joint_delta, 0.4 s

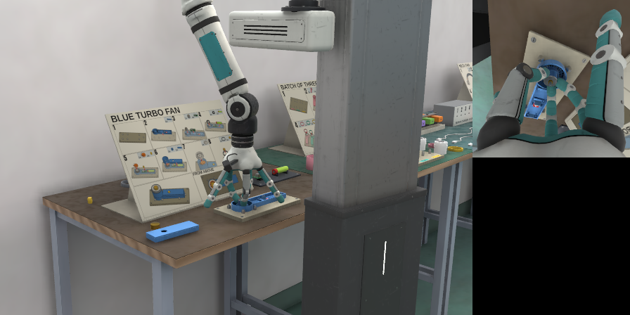R joints -33 78 128 0 -26 57, 234 114 38, 0 0 -100, 91 -41 0, 17, tips 0 -18 146, 100 -32 140, 9 13 145, -8 13 146, -100 -33 140. Torso joints 969. Base. Camera -951 1024 518, 78 -58 -24, -60 -80 1

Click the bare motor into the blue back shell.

R503496507496495500485t500523485i500500500m489485489r513482487l500500500 B500500500
